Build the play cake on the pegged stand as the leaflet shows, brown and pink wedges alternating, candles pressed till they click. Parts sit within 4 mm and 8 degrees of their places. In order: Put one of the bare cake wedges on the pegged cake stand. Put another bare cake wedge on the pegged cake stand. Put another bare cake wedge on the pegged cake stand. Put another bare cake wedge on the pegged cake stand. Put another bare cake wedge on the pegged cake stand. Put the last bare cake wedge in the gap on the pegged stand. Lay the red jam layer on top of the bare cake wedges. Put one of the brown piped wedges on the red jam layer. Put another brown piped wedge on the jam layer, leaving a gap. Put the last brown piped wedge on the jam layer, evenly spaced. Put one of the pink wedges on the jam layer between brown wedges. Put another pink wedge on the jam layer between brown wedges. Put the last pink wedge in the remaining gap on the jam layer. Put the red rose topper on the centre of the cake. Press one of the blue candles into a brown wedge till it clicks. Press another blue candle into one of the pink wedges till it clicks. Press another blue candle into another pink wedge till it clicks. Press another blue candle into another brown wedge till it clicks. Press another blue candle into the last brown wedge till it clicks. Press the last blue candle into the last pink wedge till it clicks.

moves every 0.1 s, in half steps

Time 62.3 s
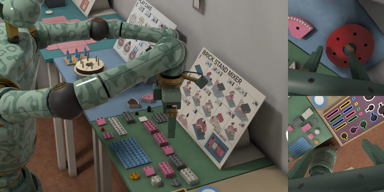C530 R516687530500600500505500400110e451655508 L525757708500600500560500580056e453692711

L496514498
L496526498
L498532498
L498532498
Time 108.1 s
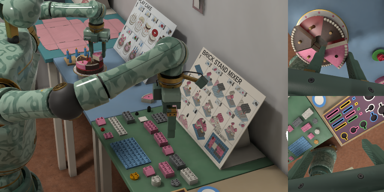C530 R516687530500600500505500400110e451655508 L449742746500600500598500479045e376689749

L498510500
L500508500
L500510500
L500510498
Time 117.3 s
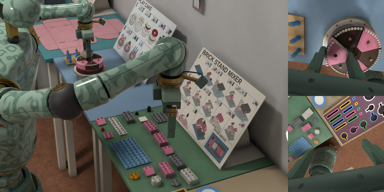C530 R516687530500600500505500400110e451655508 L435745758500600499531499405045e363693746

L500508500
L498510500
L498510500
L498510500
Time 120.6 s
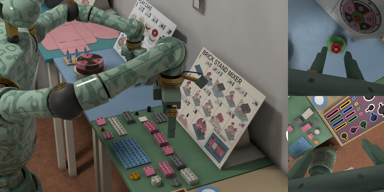C530 R516687530500600500505500400110e451655508 L490756730500600500580500440038e419684742

hold
L498506502500500500500
L498512502
L500522500
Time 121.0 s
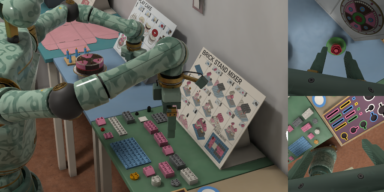C530 R516687530500600500505500400110e451655508 L490758730500600500580500440038e419685742

L500528500
L500528500
L498522500
L498512500
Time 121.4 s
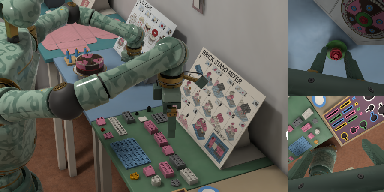C530 R516687530500600500505500400110e451655508 L490763730500600500580500440038e420687741

L498504500500500500482
hold
L500498498
hold
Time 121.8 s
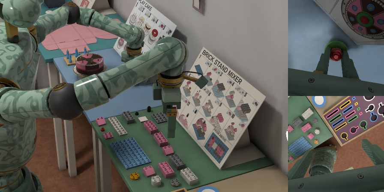C530 R516687530500600500505500400110e451655508 L490764730500600500580500440025e421687741

hold
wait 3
L498488500
L496472500
L490442503
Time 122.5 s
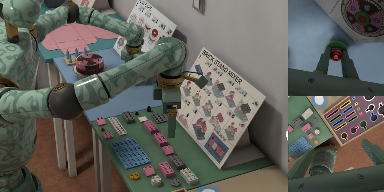C530 R516687530500600500505500400110e451655508 L490761730500600500580500440025e420686741

L477414507
L446398517
L415396528
L390414537498502502500
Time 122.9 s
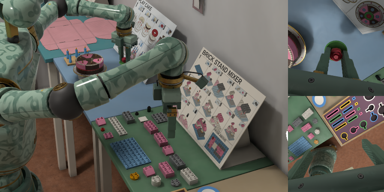C530 R516687530500600500505500400110e451655508 L477739735501600501580499440025e407682746

L376438541
L372468542498500502500
L374490541e379538500
L384506538e388542491
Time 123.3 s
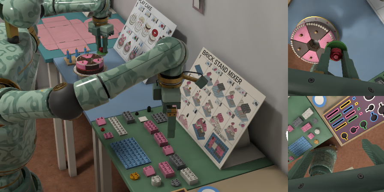C530 R516687530500600500505500400110e451655508 L451733744501600500580499440025e381687749

Re502502500 L399514534e408540487
L432514522e438524487
L463512512e467512492
L484508504e485508496
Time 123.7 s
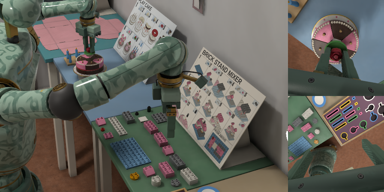C530 R515687530500600500505500400110e451656508 L439735748500600500580500440025e367692747

hold
hold
hold
L500500500
L500504500
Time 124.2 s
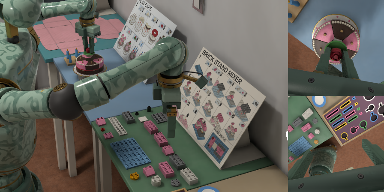C530 R516687530500600500505500400110e451656508 L438736748500600500580500440025e366693747

L498508500
L498510500
L498510500
L500508498
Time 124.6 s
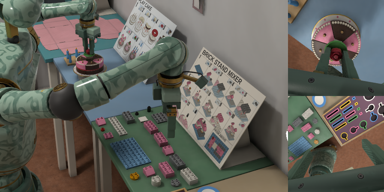C530 R516687530500600500505500400110e451656508 L438738749500600500580500440025e366693747

L500508498
L500508500
L498510500
L498510500
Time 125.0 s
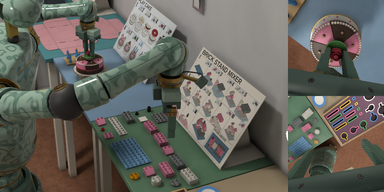C530 R516687530500600500505500400110e451656508 L438740748500600500580500440025e366694747

L498508500
L500508500
L500508500
L500510500
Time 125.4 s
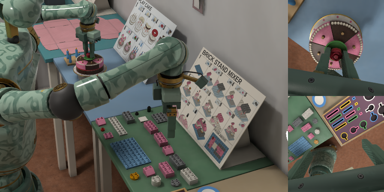C530 R516687530500600500505500400110e451656508 L438742748500600500580500440025e366694747

L498510500
L498508498
L500506498500500500513
hold
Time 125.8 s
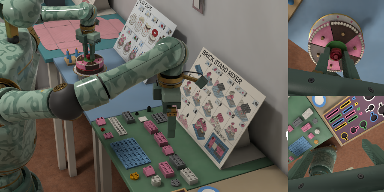C530 R516687530500600500505500400110e451656508 L438744748500600500580500440038e366694747

hold
hold
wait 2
L498490500
L498478500
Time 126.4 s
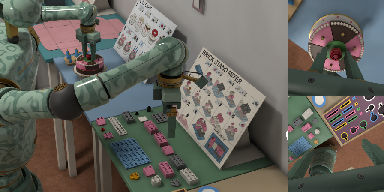C530 R516687530500600500505500400110e451656508 L438743748500600500580500440038e366694747

L498462500
L497456504
L490468519e496502498
L481486541500500500485e487510495
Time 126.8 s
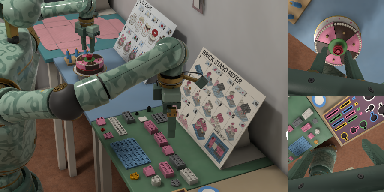C530 R516687530500600500505500400110e451656508 L437736751500600500580500440036e366693747

L468498568e479516492
L455506592e477516491
L448524605e481524490
L448544607500500500500
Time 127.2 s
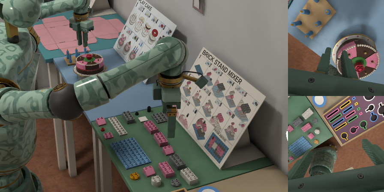C530 R516687530500600500505500400110e451656508 L428739771500600499580500440023e361697745

L457558592
L466562571
L479546541
L490526519
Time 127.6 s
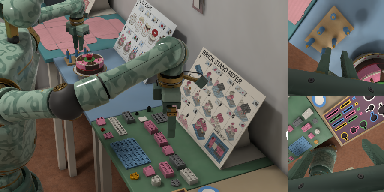C530 R516687530500600500505500400110e451656508 L422749783500600499580500440023e361701744

L497510506
hold
L500500500
hold
L500500500
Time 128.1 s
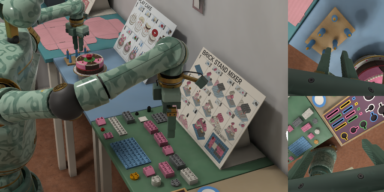C530 R516687530500600500505500400110e451656508 L422750784500600500580500440023e361701744

L498508500e500508498
L498518502e500514496
L498532502
L498540504
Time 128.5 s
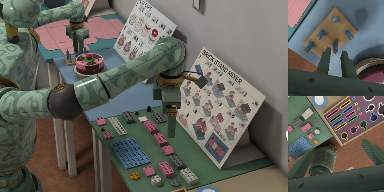C530 R516687530500600500505500400110e451656508 L421755784500600500580500440023e361703744

L498538502
L498532500
L500520498
L500508500500500498477
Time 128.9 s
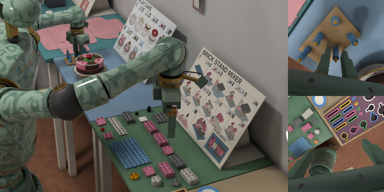C530 R516687530500600500505500400110e451656508 L421761784500600500580500440023e361704743

hold
L498496500
hold
hold
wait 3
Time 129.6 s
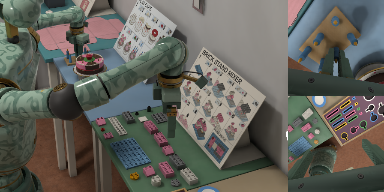C530 R516687530500600500505500400110e451656508 L421761785500600500580500440011e361704743

L500492500
L500478500
L500452498e500494502
L501426492e498488502
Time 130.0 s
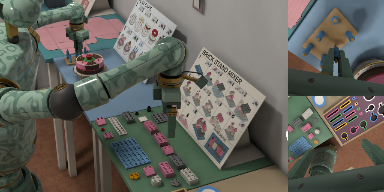C530 R516687530500600500505500400110e451656508 L421754784501600500580499440011e361703743

L507410475e499472506
L519404455500500502500e501464508
L532408428e505462509
L541420406e511464511
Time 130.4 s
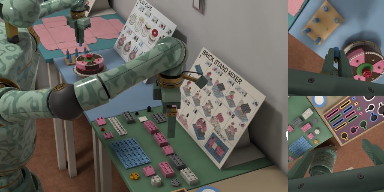C530 R516687530500600500505500400110e451656508 L427735773501600501580500440011e360698745

L546446394e515470510
L547472390e524476511
L547488390e529480511
L546496396498500500500e536482512
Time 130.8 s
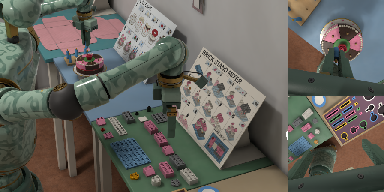C530 R516687530500600500505500400110e451656508 L437730750500600501580500440011e365692746

L538504415
L527512436
L514522462
L506530483
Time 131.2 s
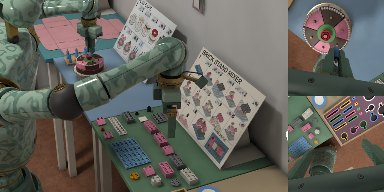C530 R516687530500600500505500400110e451656508 L441732739500600500580500440011e370690748

L502526496
L500516500
hold
hold
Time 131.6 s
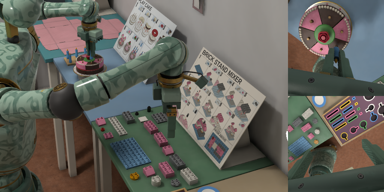C530 R516687530500600500505500400110e451656508 L442736739500600500580500440011e370690748

hold
L500502498
L500506498
L500508498
L500508498
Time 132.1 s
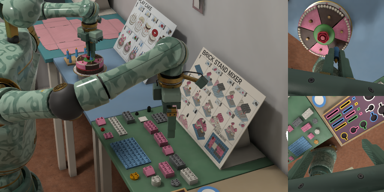C530 R516687530500600500505500400110e451656508 L442737738500600500580500440011e370690748

L498508500
L498508500
L498508500
L500508500
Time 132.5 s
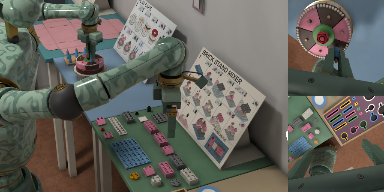C530 R516687530500600500505500400110e451656508 L442739738500600500580500440011e369690748

L500508500
L500510500
L500512500
L500512500
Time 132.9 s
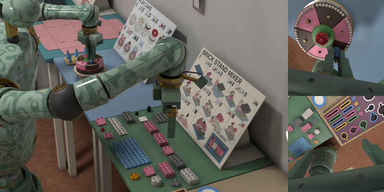C530 R516687530500600500505500400110e451656508 L442742738500600500580500440011e370691748

L500508500
L500510500
hold
L500504502
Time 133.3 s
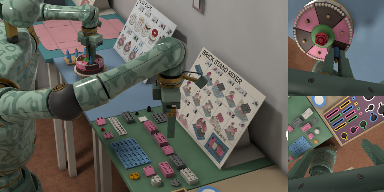C530 R515687530500600500505500400110e451656508 L442742738500600500580500440011e370690748

L500500502500500500513
hold
hold
hold
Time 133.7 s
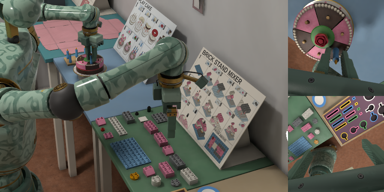C530 R516687530500600500505500400110e451656508 L442742738500600500580500440024e370690748

hold
hold
L498488500
L498474500
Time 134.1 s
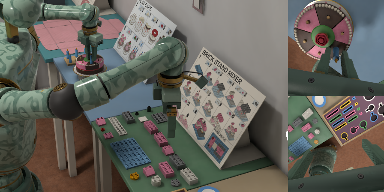C530 R516687530500600500505500400110e451656508 L442741738500600500580500440024e369690748

L498450500e504500502
L500432500e510498503
L499438508
L494458521
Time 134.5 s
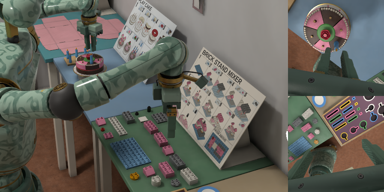C530 R516687530500600500505500400110e451656508 L442729740500600500580500440024e371690748

L488482550
L483496581
L478512605
Re500500500 L476526618e489518495
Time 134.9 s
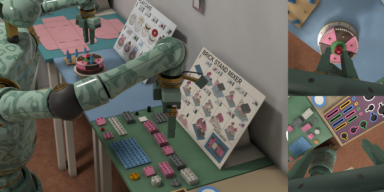C530 R516687530500600500505500400110e451656508 L439728754500600500580500440024e368690748

L475552624e498522496
L475576624e504520498
L475584614e512516501
L479576597
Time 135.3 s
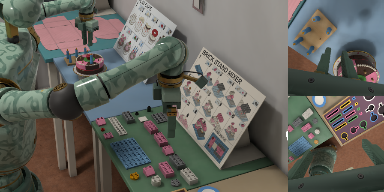C530 R516687530500600500505500400110e451656508 L433744782499600499580500440024e369694747

L486552564
L492528535
L498510514
hold
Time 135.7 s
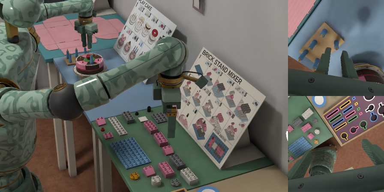C530 R516687530500600500505500400110e451656508 L432750789499600500580500440024e372694748

hold
hold
L500508500
L500520498
L500534498
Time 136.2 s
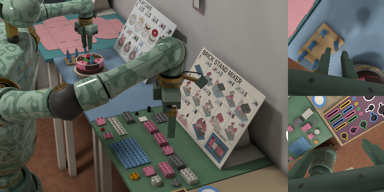C530 R516687530500600500505500400110e451656508 L432751789500600500580500440024e371694748

L500542498
L500542498
L500536498
L498522500
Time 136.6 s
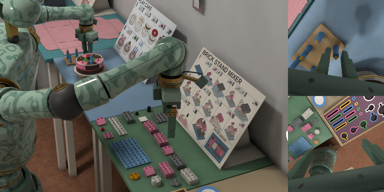C530 R516687530500600500505500400110e451656508 L432760788500600500580501440024e372694748

L498508500500500498477
hold
L500496500
hold
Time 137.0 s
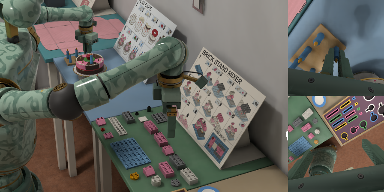C530 R516687530500600500505500400110e451656508 L432761789500600500580500440011e372694748

hold
hold
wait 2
L500490500
L500476498
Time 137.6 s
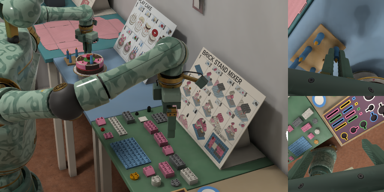C530 R516687530500600500505500400110e451656508 L432761789500600500580500440011e372694748

L500448496e494506499
L501422492
L511404471
L521400443
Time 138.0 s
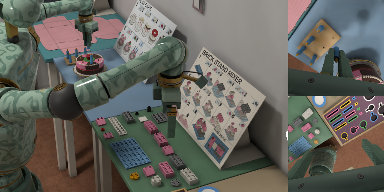C530 R516687530500600500505500400110e451656508 L434743784501600501580500440011e370694748

L532410416
L540426397498502502500e513484505
L545452386e517490504
L547478384e525488505
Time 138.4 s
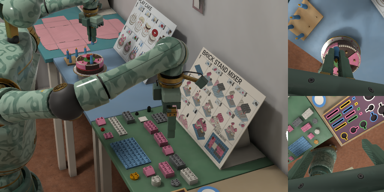C530 R516687530500600500505500400110e451656508 L442730763500600501580500440011e371691748

L542496394e527488505
L534506411
L521520441
L512528466
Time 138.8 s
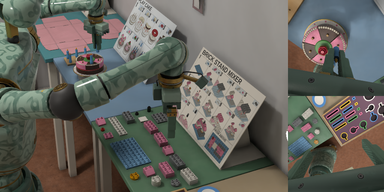C530 R516687530500600500505500400110e451656508 L448733747500600500580500440011e376689749

L504526485
L500516496
L498506500
hold
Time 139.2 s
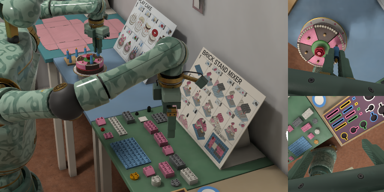C530 R516687530500600500505500400110e451656508 L449736746500600500580500439011e376689749

hold
L500502498
L500506498
L500508498
L500508500
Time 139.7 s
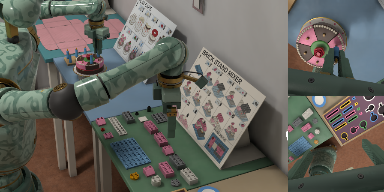C530 R516687530500600500505500400110e451656508 L449737746500600500580500439011e376689749

L500508500
L500510500
L498510500
L498508500
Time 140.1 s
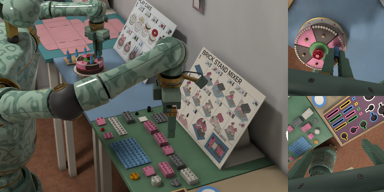C530 R516687530500600500505500400110e451656508 L449740746500600500580500439011e376689749

L498508498
L500508500
L500512500
L500510500
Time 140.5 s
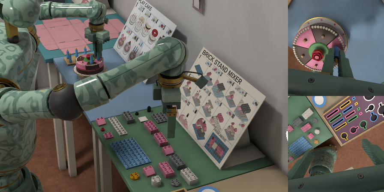C530 R516687530500600500505500400110e451656508 L449742746500600499580500439011e376689749

L500508500
L500510500
hold
L500504502
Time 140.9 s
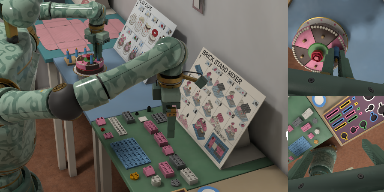C530 R515687530500600500505500400110e451656508 L449742746500600500580500439011e376689749

L500500502500500500513
hold
hold
hold
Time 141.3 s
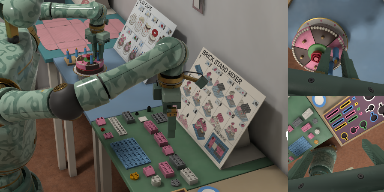C530 R516687530500600500505500400110e451656508 L449742746500600500580500439024e376689749

hold
hold
L500490500
L500476500
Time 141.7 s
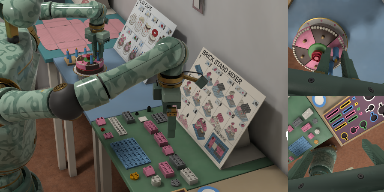C530 R516687530500600500505500400110e451656508 L449741746500600500580500439024e376689749

L498450500
L498432500
L494438503
L487454512
